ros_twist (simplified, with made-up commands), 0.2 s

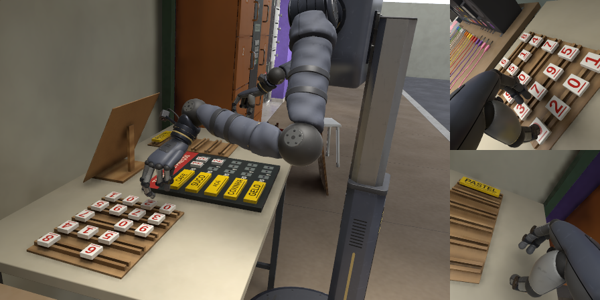R 460 -298 979, 11 21 -97, 99 -9 10, 43, tips 15 18 125, 24 75 126, 6 76 125, -10 40 66, -22 39 59. L 363 441 930, 2 2 -100, -24 -97 -2, 42, tips 15 -18 125, 24 -75 126, 6 -75 125, -10 -40 66, -21 -39 60. Base. Camera -164 1169 1344, 41 -86 -32, -89 -44 6

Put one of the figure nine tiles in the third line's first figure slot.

right_twist: {linear: {x: 0.000, y: 0.000, z: 0.000}, angular: {x: 0.00, y: 0.00, z: 0.00}}
right_gripper: {position: 0.043}
right_thumb: {thumb_x: 0.000, thumb_y: 0.000, thumb_z: 0.000}
right_index: {index_x: 0.000, index_y: 0.000, index_z: 0.000}
right_middle: {middle_x: 0.000, middle_y: 0.000, middle_z: 0.000}
right_ring: {ring_x: 0.000, ring_y: 0.000, ring_z: 0.000}
right_little: {little_x: 0.000, little_y: 0.000, little_z: 0.000}
left_twist: {linear: {x: -0.067, y: 0.203, z: -0.001}, angular: {x: -0.08, y: 0.02, z: 0.69}}
left_gripper: {position: 0.042}
left_thumb: {thumb_x: 0.000, thumb_y: 0.000, thumb_z: 0.000}
left_index: {index_x: 0.000, index_y: 0.000, index_z: 0.000}
left_middle: {middle_x: 0.000, middle_y: 0.000, middle_z: 0.000}
left_ring: {ring_x: 0.000, ring_y: 0.000, ring_z: 0.000}
left_little: {little_x: 0.000, little_y: 0.000, little_z: 0.000}
cmd_vel: {linear: {x: 0.000, y: 0.000}, angular: {z: 0.00}}
